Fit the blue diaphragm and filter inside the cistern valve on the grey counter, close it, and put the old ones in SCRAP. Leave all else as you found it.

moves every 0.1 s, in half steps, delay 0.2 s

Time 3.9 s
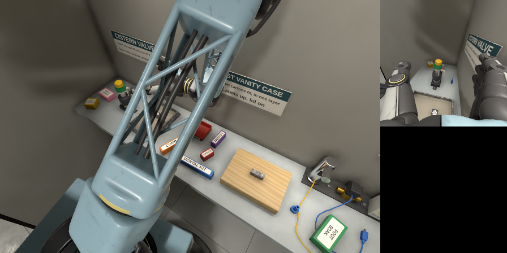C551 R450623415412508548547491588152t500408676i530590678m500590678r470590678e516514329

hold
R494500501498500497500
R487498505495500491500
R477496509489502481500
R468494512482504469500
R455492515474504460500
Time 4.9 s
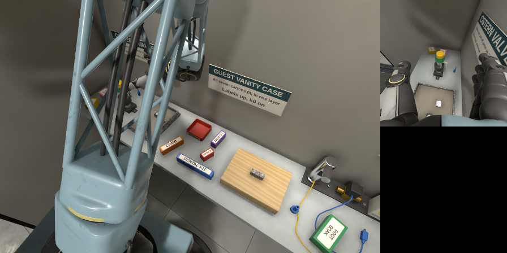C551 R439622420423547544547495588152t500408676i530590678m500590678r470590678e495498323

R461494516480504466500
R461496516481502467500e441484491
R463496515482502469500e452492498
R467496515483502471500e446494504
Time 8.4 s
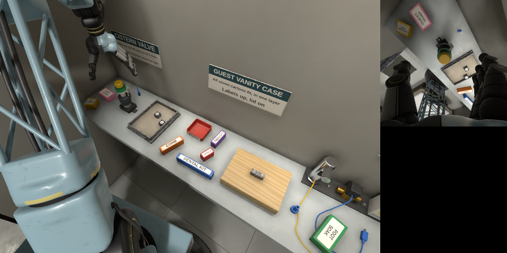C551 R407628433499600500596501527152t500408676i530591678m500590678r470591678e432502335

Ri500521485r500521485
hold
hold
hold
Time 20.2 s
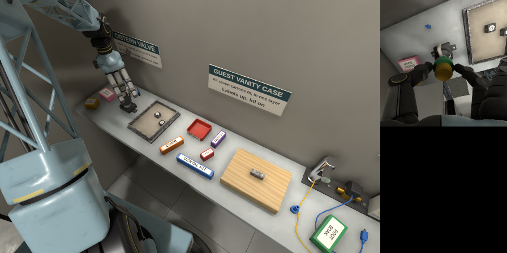C551 R408647434500600500556500417049t500463676i530625657m500535678r470625657e416511339

R500500500500470500500t500511497i500496503m500482495r500496503
R502500499500454500500t500518495i500492507m500472491r500492507
R500498500500440500500t500519494i500493506m500471490
R500498500501426502500t500520494i500492506m500470490r500492506
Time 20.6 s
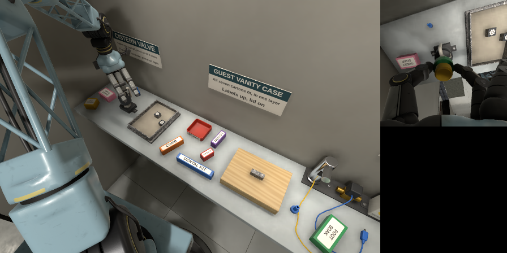C551 R408647433500600500565500424046t500464676i530624658m500533678r470624658e417511339

R500498500501418502500i500492506r500492506
R500498500500416500500i500492506r500492506
R500498500500414500500i500492505r500492505
R501496497500414500500
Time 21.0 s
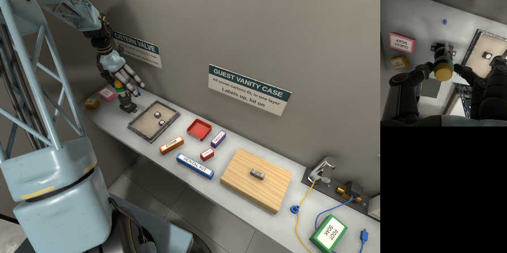C551 R408647433500600500595500468044t500465675i530614666m500532678r470614666e423510341

R501496497501414502500e545496508
R501498497499416503500i500495503m500471490r500495503
R502496499498416501500i500494503r500493504
R501496497500414500500
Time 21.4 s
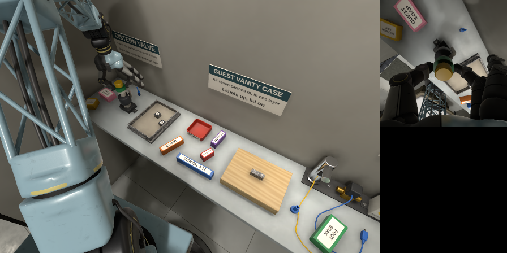C551 R408647433501600500595499532044t500465675i530606671m500532678r470606671e431509343

R501496497500414500500
R502496499500414500500i500496502r500498501
R502496499498416501500
R501496497498416501500
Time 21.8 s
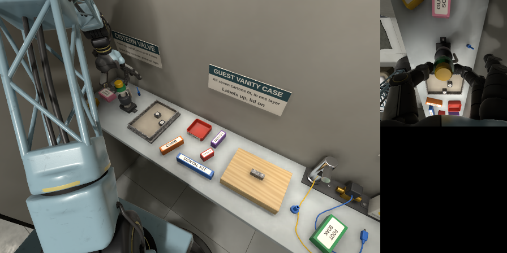C551 R407647433501600500555499583044t500465675i530600674m500532678r470599675e439510345

R502496499498414501500
R502496499500414500500
R502496499500414500500
R502496499498416501500
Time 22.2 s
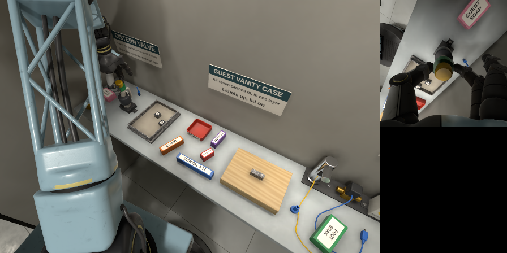C551 R407647433501600500494500600044t500465675i530597676m500532678r470599675e446511347

R502496499498416501500e547510512
R502496499500414500500
R502496499500414500500
R502494499500414500500
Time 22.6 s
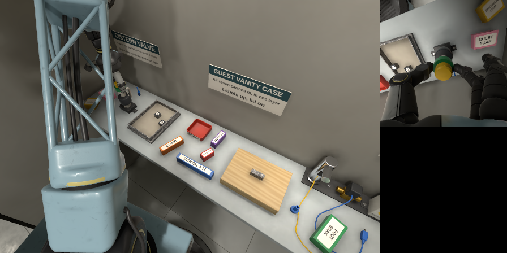C551 R407647433500600500434500576044t500465675i530597676m500532678r470599675e455512349

R502494499500414500500
R502496499499416498500
R502494499499418498500
R502494499500428500500
